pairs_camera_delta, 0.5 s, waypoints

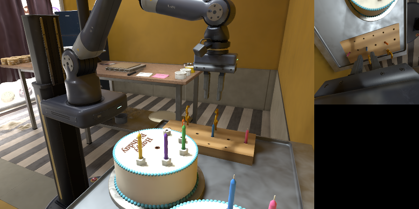R 163 -27 635, 2 94 35, -90 -14 41, 25. Base. Camera 378, -2 -94 -35

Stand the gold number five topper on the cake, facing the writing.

position x=+34 y=+22 z=+71 rotation rx=-0.3 ry=-0.3 rz=-0.2 | base forward=+0 left=+0 turn_left=+0.0
